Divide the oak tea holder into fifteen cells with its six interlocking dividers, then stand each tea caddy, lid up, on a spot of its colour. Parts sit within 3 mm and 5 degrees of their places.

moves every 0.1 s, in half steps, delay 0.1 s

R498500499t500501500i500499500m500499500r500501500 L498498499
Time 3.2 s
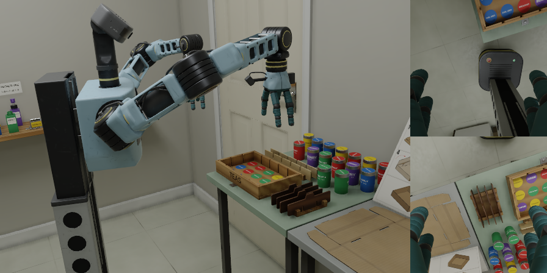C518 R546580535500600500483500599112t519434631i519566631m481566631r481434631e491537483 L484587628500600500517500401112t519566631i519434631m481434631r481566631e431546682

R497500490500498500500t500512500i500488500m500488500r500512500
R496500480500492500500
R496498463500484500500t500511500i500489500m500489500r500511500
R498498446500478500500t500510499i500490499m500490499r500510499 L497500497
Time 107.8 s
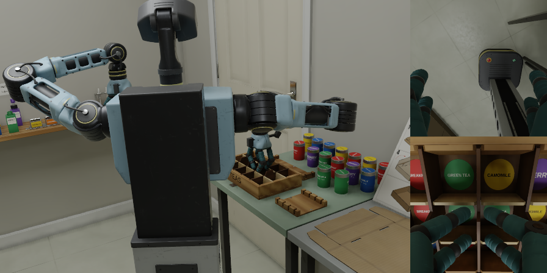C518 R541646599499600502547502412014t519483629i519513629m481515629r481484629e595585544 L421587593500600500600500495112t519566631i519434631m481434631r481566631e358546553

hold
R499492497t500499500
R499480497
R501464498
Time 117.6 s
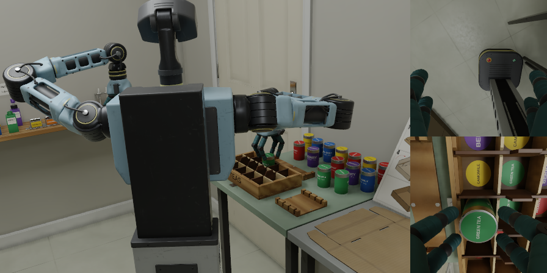C518 R551638611499600501412500453043t519470631i519530631m481529631r481470631e594584548 L421587593500600500600500495112t519566631i519434631m481434631r481566631e358546553

R515454501
R549452506
R585468513
R615486517
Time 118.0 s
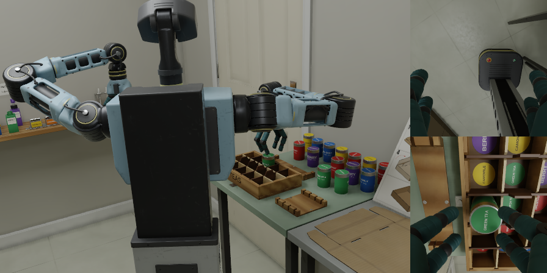C518 R555632612499600501412500453043t519470631i519530631m481530630r481470631e594582547 L421587593500600500600500495112t519566631i519434631m481434631r481566631e358546553

R627494519
R629498519
R629498518
R628500517
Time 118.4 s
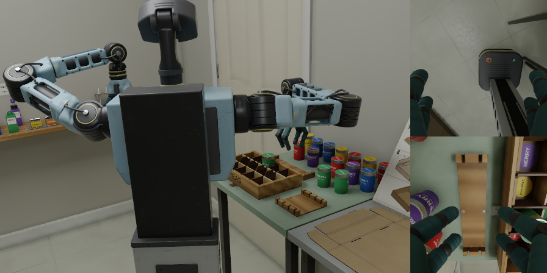C518 R577631616499600500412499453043t519470631i519530631m481530630r481470631e597580542 L422587593500600500600500495112t519566631i519434631m481434631r481566631e358546553

R629500519
R629502519
R629502519
R627506519
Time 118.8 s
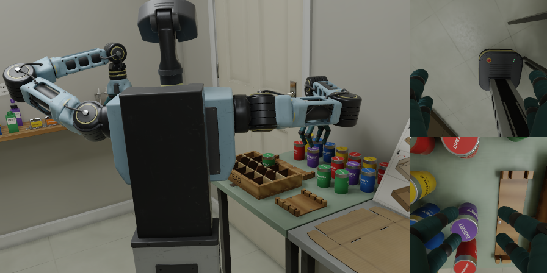C518 R599631619498600500412499453043t519470631i519530631m481530630r481470631e597580542 L422587593500600500600500495112t519566631i519434631m481434631r481566631e358546553

R622508519
R607514516501502496500
R585516513
R552514508
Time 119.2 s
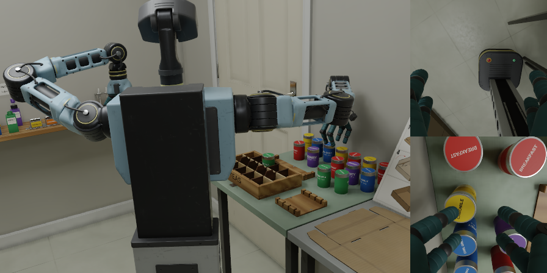C518 R620633622498600500411499454043t519470631i519530631m481530630r481470631e593580550 L422587593500600500600500495112t519566631i519434631m481434631r481566631e358546553

hold
hold
hold
R499498497
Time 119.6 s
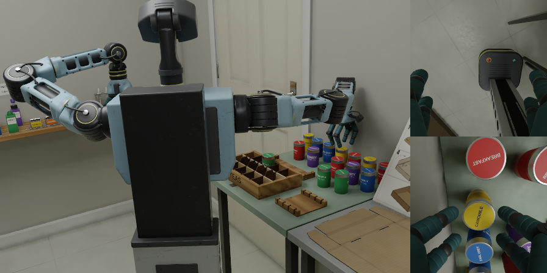C518 R625635623499600500411500454043t519470631i519530631m481530630r481470631e591580554 L422587593500600500600500495112t519566631i519434631m481434631r481566631e358546553

R499502497
R499518496
R499536496
R499544496
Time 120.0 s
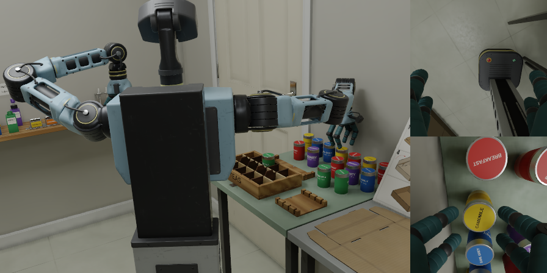C518 R625636623500600501411500454043t519470631i519530631m481530631r481470631e591581554 L422587593500600500600500495112t519566631i519434631m481434631r481566631e358546553

R499540497t500504500i500495500m500496500r500504500
R499526497
Rt500504500r500504500
R499504497t500504500i500496500m500496500r500504500
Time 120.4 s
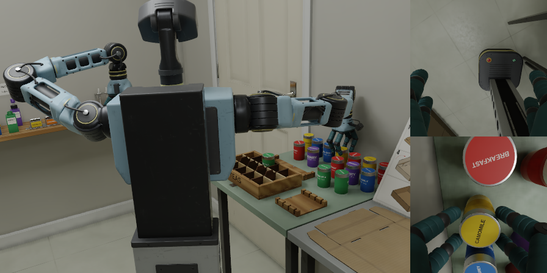C518 R625643623500600500411500454037t519473631i519526631m481527631r481473631e590583554 L422587593500600500600500495112t519566631i519434631m481434631r481566631e358546553

Rt500504500i500496500m500496500r500504500
Rt499500500i500499500m500499500r500501500
Rt500505499i500490498m500491498r500510498
Rt500514495i500478492m500478492r500522492
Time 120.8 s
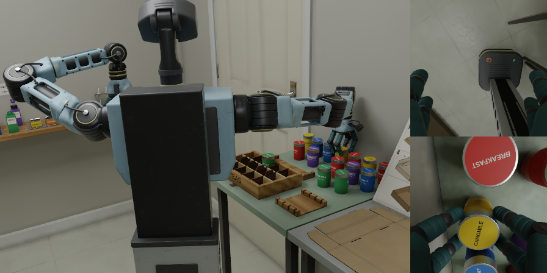C518 R625644623500600500411500454032t519476631i519524631m481524631r481475631e590583555 L422587593500600500600500495112t519566631i519434631m481434631r481566631e358546553

Rt500521492i500469486m500469486r500531486
Rt500517494i500473488m500473489r500528488
R497496497t500514495i500476489m500476490r500525490
R495496496t499512496i500478491m500479492r500522492
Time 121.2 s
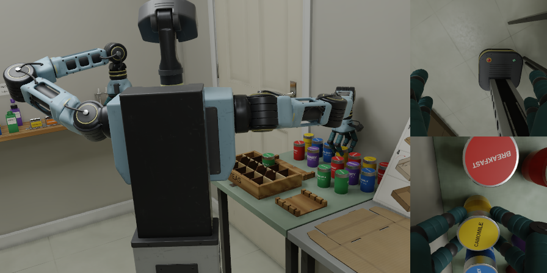C518 R625644623500600500411500454025t519479629i519521630m481521630r481478630e590583555 L422587593500600500600500495112t519566631i519434631m481434631r481566631e358546553

Rt499511497i500480492m500481493r500520493
R497496497t499510497i500481493m500482493r500519493
Ri500482493
Rt500510497m500483494r500518493
Ri500483494r500518494
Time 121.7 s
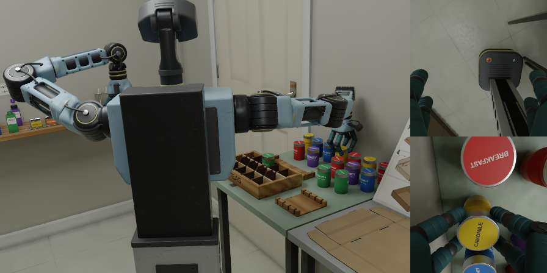C518 R625643623500600501411500454025t519479630i519521630m481521630r481478630e590583554 L422587593500600500600500495112t519566631i519434631m481434631r481566631e358546553

R497484497
R497458497t499509498m500484495
R482434492
R455418482i500484494
R421424470r500517494
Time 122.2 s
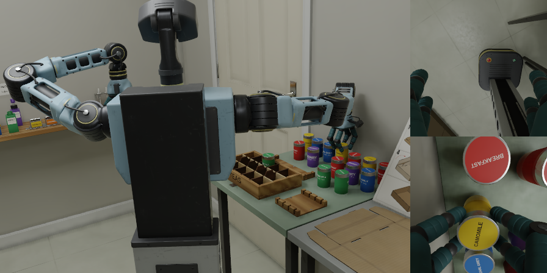C518 R624638623500600501411500454026t519478630i519521630m481521630r481478630e592581553 L422587593500600500600500495112t519566631i519434631m481434631r481566631e358546553

R397440460499500502500
R382458455
R377472453t500508498i500485495m500485495r500516495
R373484451499498504500
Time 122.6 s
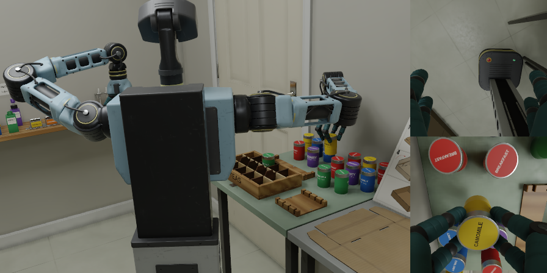C518 R609627617501600501411501454026t519478630i519521630m481521630r481478630e597578541 L422587593500600500600500495112t519566631i519434631m481434631r481566631e358546553

R371492451m500486495
R371498451498500506500i500486495
R372500453
R372504453e505490493
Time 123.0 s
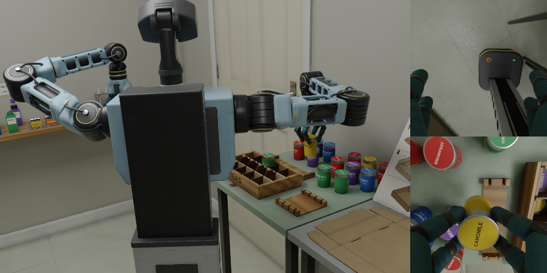C518 R588625610500600501411501454026t519478630i519521630m481521630r481477630e600576533 L422587593500600500600500495112t519566631i519434631m481434631r481566631e358546553

R372508453499500504500e500494500
R380512456e497504509
R397518460e498508512
R427516472499500504500e495512513
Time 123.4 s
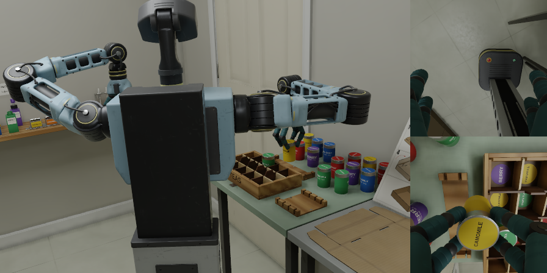C518 R566626602499600501411499454026t519478630i519521630m481521630r481477630e600576533 L422587593500600500600500495112t519566631i519434631m481434631r481566631e358546553

R459510484e497508509
Re498506506
hold
hold
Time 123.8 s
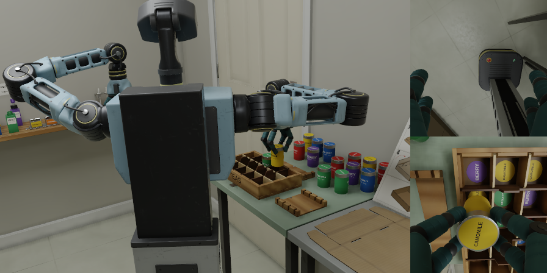C518 R557629599498600501411498454026t519478630i519521630m481521630r481477630e599577534 L421587593500600500600500495112t519566631i519434631m481434631r481566631e358546553

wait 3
R501500498
hold
hold
R499522497
R498544499
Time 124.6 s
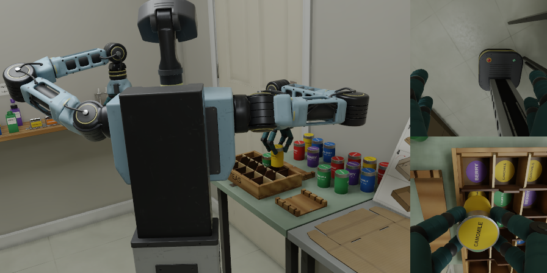C518 R557629599497600501411498454026t519478630i519521630m481521630r481477630e599577534 L422587593500600500600500495112t519566631i519434631m481434631r481566631e358546553

R498560499t499508498i501486496m501486496r501516495
R500560500i501486496m501486496r501516495
R501546498i501486496m501486496r501516495
R501532496t500506498i501489496m501489496r501512496
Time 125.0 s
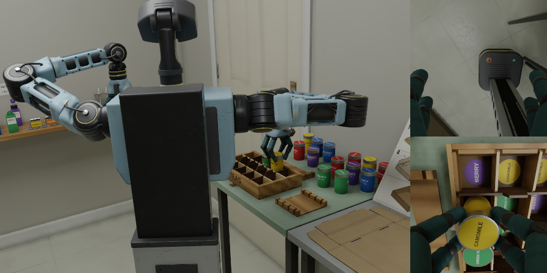C518 R557637599497600500411497454026t519478630i519521630m481522630r481477630e599579534 L422587593500600500600500495112t519566631i519434631m481434631r481566631e358546553

R499516497501500498500t500502500i500496499m500496499r500504499
Rt500499500i500501500m500501500r500499500
R499500497t500497500i500503500m500503500r500497500
R501494498t500495500i500505500m500505500r500495500
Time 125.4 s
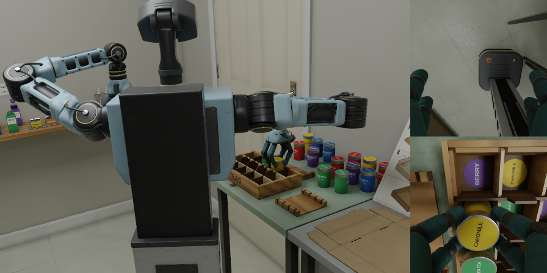C518 R557642599497600500411498454028t519477630i519522631m481522630r481476630e599580534 L422587593500600500600500495112t519566631i519434631m481434631r481566631e358546553

R501482498t500493500i500508500m500507500r500494500
R499474497
R499478497i500504500
Rt500499501m500501501
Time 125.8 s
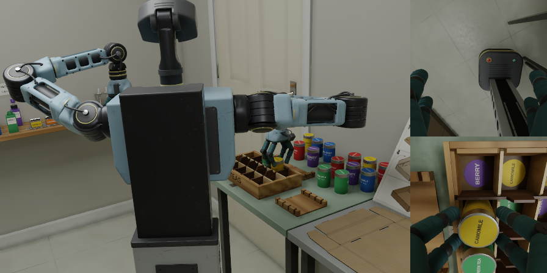C518 R557640599498600500411498454041t519471630i519528631m481528630r481471630e599579534 L422587593500600500600500495112t519566631i519434631m481434631r481566631e358546553

Rr500500501
hold
hold
R503476499
R513456498
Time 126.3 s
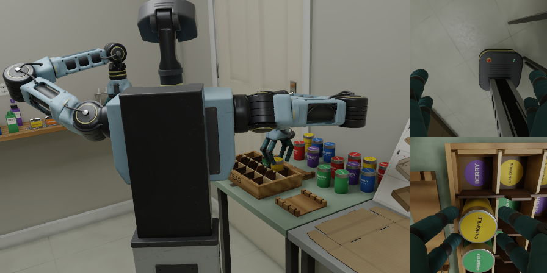C518 R557638599498600500411498454043t519470631i519530631m481530631r481470631e599579534 L422587593500600500600500495112t519566631i519434631m481434631r481566631e358546553

R550452503
R587468507
R615486510
R626494510
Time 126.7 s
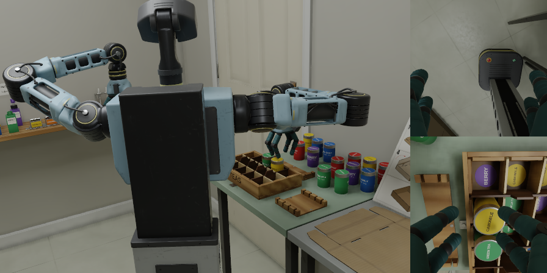C518 R564632599498600500411498454043t519470631i519530631m481530631r481470631e600577531 L421587593500600500600500495112t519566631i519434631m481434631r481566631e358546553

R628498511
R630498511
R630500511501500496500
R628500511
